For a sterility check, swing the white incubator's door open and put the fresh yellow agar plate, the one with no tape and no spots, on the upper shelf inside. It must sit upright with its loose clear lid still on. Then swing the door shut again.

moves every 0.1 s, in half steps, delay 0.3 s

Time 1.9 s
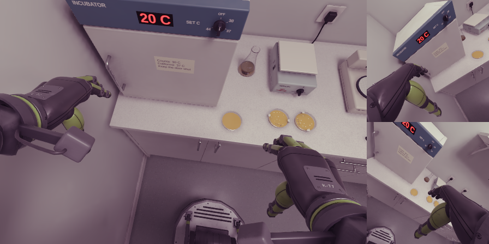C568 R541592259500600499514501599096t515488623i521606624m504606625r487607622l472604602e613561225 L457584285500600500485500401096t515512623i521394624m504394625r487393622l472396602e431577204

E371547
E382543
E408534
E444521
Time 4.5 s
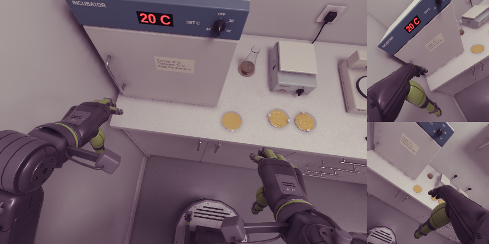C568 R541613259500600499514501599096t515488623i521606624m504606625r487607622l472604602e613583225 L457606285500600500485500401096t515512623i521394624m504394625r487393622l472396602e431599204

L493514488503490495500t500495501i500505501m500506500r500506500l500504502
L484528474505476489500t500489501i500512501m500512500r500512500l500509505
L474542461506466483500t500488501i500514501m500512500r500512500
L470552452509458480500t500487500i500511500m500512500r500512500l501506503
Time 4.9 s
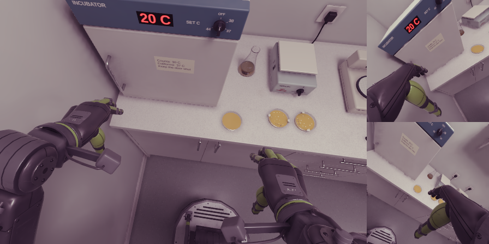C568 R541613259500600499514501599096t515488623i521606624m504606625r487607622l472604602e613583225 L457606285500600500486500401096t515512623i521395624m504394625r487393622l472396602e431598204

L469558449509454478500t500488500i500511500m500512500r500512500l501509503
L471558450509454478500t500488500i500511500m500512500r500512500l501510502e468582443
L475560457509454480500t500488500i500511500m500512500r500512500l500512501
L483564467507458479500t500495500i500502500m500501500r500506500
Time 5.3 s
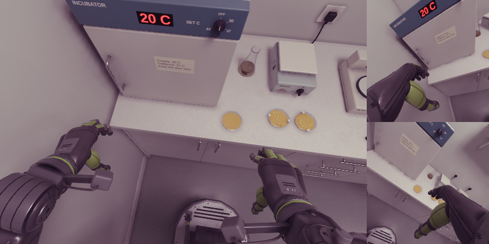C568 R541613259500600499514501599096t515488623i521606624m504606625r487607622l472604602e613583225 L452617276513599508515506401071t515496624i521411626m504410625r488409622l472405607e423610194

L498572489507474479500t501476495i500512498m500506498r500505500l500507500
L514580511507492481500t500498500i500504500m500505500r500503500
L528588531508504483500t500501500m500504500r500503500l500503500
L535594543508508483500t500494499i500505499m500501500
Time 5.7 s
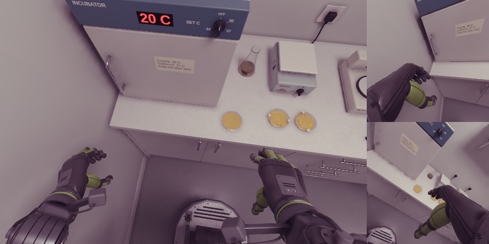C568 R541613259500600499514501599096t515488623i521606624m504606625r487607622l472604602e613583225 L447631269525595521546508412048t515484624i521421626m504420625r488422622l473419609e417627182

R503500503 L538596548508508483500t500502501i500499500m500501500
L540594549508508483500i500498500
L540594547508508483500
L540594547508508483500t500503500
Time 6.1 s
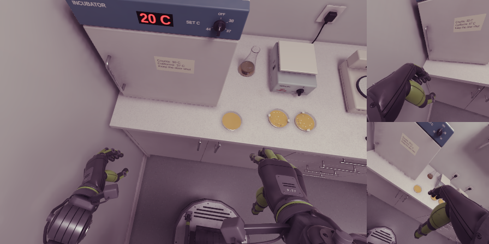C568 R541613259500600499514501599096t515488623i521606624m504606625r487607622l472604602e613583225 L453651276538589526545507411032t515474623i521429625m504425625r488425622l473423609e416638177

L542588547508506483500
L550578549506506483500
L564554550493498486500
L578530553476490488500
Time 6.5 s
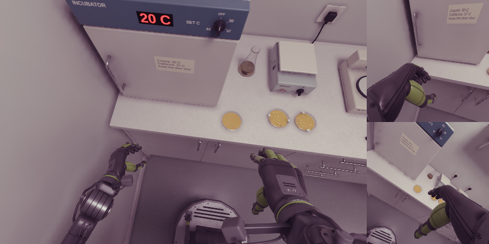C568 R541613259500600499514501599096t515488623i521606624m504606625r487607622l472604602e613583225 L462671287551581529540507409040t515480625i521426625m504426625r488425622l473423609e415640181

L591508559468486488500
L599496560465484490500
L602492557465484490500e543546675
L602490555465484490500e561530660
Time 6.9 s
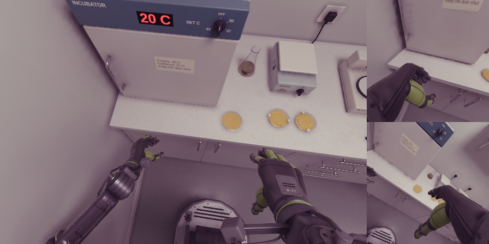C568 R541613259500600499514501599096t515488623i521606624m504606625r487607622l472604602e613583225 L477681298559578523543494410040t515481624i521426625m504426625r488425622l473423609e411645201

L603490553463484489500
L603492553463486489500
L601492551465486490500
L597492550469484491500
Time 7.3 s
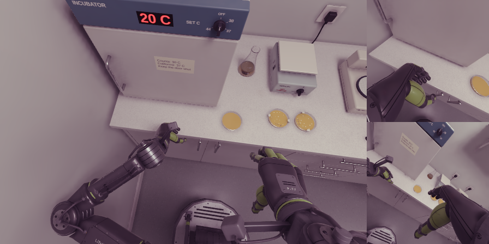C568 R542613259500600499514501599096t515488623i521606624m504606625r487607622l472604602e613583225 L502679311564576508553463423040t515481624i521426625m504426625r488425622l473423609e424656247

L589488542480480497500
L579486531494476509500
L567486520509470521500
L558484514520468527500
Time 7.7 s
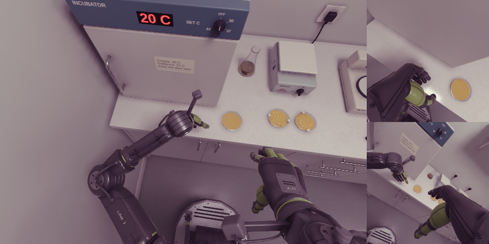C568 R542613260500600499514501599096t515488623i521606624m504606625r487607622l472604602e613583225 L523677322568573499558445441040t515481624i521426625m504426625r488425622l473423609e445655268

L555484511524466530500e592460536
L553486511524466530500e596458529
Re500500500 L548494513524468530500e597472523
L541508516520472527500e591486515
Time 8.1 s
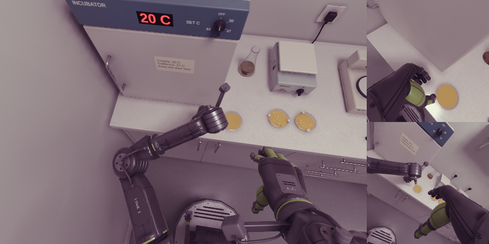C568 R542613259500600499514501599096t515488623i521606624m504606625r487607622l472604602e612583225 L534675327554582519577460450040t515481624i521426625m504426625r488425622l473423609e459651276

L528526519513484515500
L515546522
L506544520
L501536515
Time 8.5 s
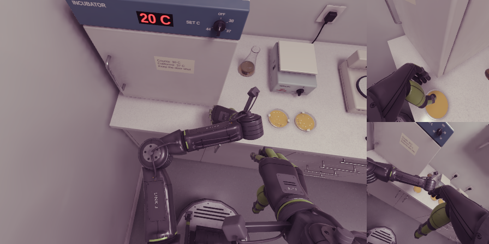C568 R542613259500600499514501599096t515488623i521606624m504606625r487607622l472604602e612583225 L543676332529586542593485465040t515481624i521426625m504426625r488425622l473423609e480644281

L501520506500500500500
hold
hold
hold
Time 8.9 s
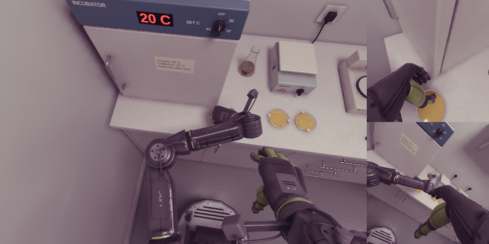C568 R541613259500600499514501599096t515488623i521606624m504606625r487607622l472604602e612583224 L544685336528586543593486466040t515481624i521426625m504426625r488425622l473423609e483649282

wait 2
L500496498
L501496496
L501496496
hold
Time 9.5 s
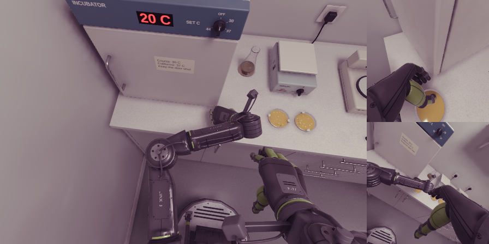C568 R542613259500600499514501599096t515488623i521606624m504606625r487607622l472604602e612583224 L544685336528586543593486466040t515481624i521426625m504426625r488425622l473423609e484649282

hold
L500500498
L502504499
L504508499
L506508499
L504508499
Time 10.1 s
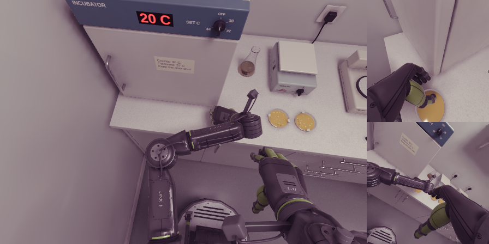C568 R542613259500600499514501599096t515488623i521606624m504606625r487607622l472604602e612583224 L544685336528586543593486466040t515481624i521426625m504426625r488425622l473423609e484650282

L502508499
L502508499
L502508499
L500508498
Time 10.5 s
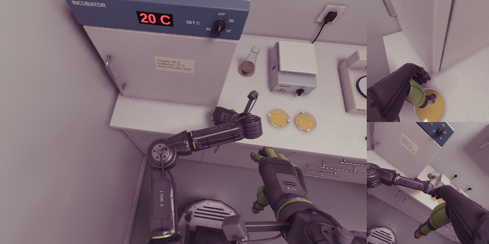C568 R542613259500600499514501599096t515488623i521606624m504606625r487607622l472604602e612583224 L545687336528586542593486466040t515481624i521426625m504426625r488425622l473423609e484651282

L500510498
L500510498
L500508498
L500508498
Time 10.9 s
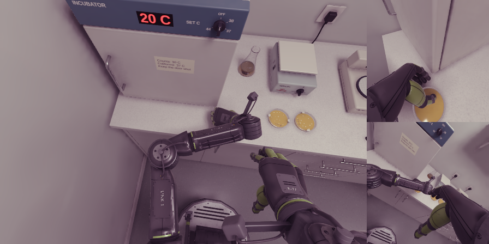C568 R542613259500600499514501599096t515488623i521606624m504606625r487607622l472604602e612583224 L545689336528586543593486466040t515481624i521426625m504426625r488425622l473423609e485652282

L500508498
L500498498
hold
hold
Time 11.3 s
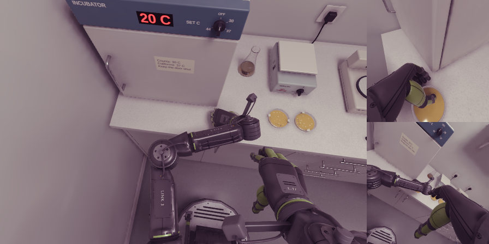C568 R542613259500600499514501599096t515488623i521606624m504606625r487607622l472604602e612583224 L545692336528586543593486466040t515481624i521426625m504426625r488425621l473423609e485653282

hold
hold
hold
L509496496r500499500
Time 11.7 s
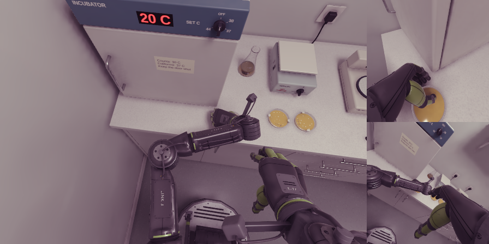C568 R542613259500600499514501599096t515488623i521606624m504606625r487607622l472604602e612583225 L545692336528586542593486466040t515481624i521426625m504426625r488425622l473423609e485653282

L518494494500504500500
L530494493502520500500
L539494493502538499500
L541496491500548498500
L542496487500550500500
L543498483500550500500r500501500e484494500
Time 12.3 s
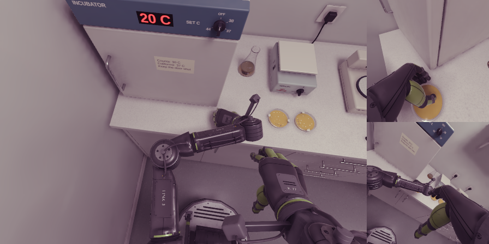C568 R542613259500600499514501599096t515488623i521606624m504606625r487607622l472604602e612583224 L549691336531586541591486460040t515481624i521426625m504426625r488425622l473423609e486653282

L544498480500548500500
L540496477500542500500
L539496474500538498500
L536496471500536498500
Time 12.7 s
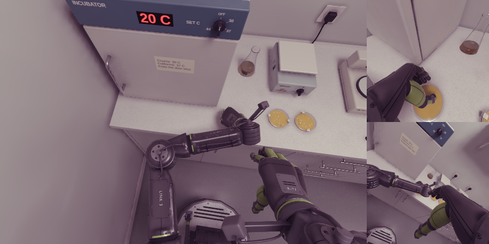C568 R542613259500600499514501599096t515488623i521606624m504606625r487607622l472604602e612584224 L559691333544586527570486430040t515481624i521426625m504426625r488425622l473423609e483653282

L532496469502536500500
L531498466502534500500
L529498466500534500500
L526498469499536498500e488498499
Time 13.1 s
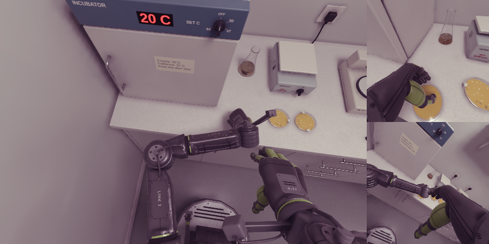C568 R542613259500600499514501599096t515488623i521606624m504606625r487607622l472604602e612584224 L568691327550586512546486412040t515481624i521426625m504426625r488425622l473423609e481654282

Re501498502 L520498476500532498500e488498499
L510498486500520500500
hold
L500500498
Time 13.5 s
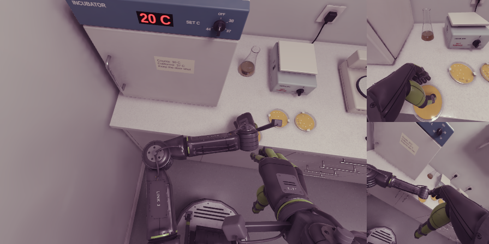C568 R542613259500600499514501599096t515488623i521606624m504606625r487607622l472604602e612584224 L575691320552586497518486403040t515481624i521426625m504426625r488425622l473423609e479654281

hold
L501496496
L501498488
L502500482502500500500
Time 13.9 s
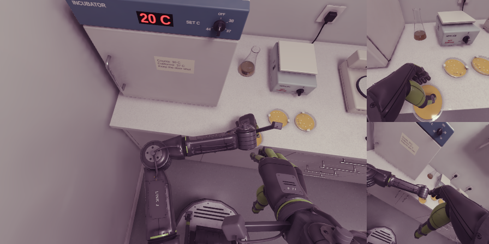C568 R542613259500600499514501599096t515488623i521606624m504606625r487607622l472604602e612583225 L576691318551586494512486402040t515481624i521426625m504426625r488425622l473423609e479654281

L502500484
L503496488
L501486496
L499474504
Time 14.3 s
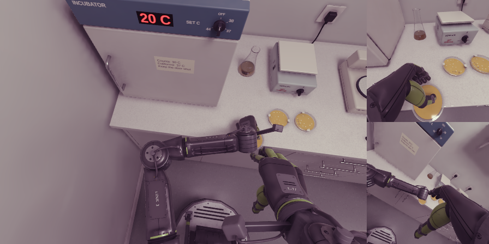C568 R542613259500600499514501599096t515488623i521606624m504606625r487607622l472604602e612583225 L576691316551586494512487402040t515481624i521426625m504426625r488425622l473423609e478654281

L497466505
L494460501500502498500
L489458493496508489500
L484460488495518476500
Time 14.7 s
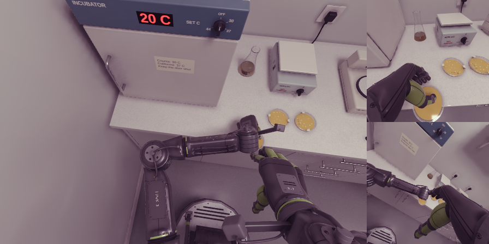C568 R542613259500600499514501599096t515488623i521606624m504606625r487607622l472604602e612583225 L576688316551586494512486402040t515481624i521426625m504426625r488425622l473423609e479653281

L481470483492526465500
L480476481492532457500
L477472482499530451500e421554469
L472464487507524446500e424552464
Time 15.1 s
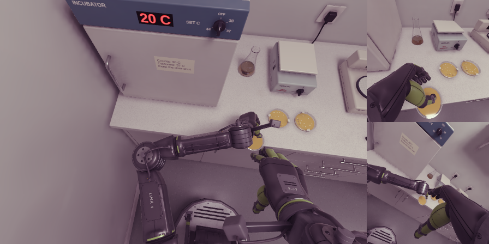C568 R542613259500600499514501599096t515488623i521606624m504606625r487607622l472604602e612583225 L574679314560579487501483401040t515481624i521426625m504426625r488425622l473423609e473653280

L465456494513518444500e430552459
L459452500515512444500
L449448506517504444500
L441446515522496443500
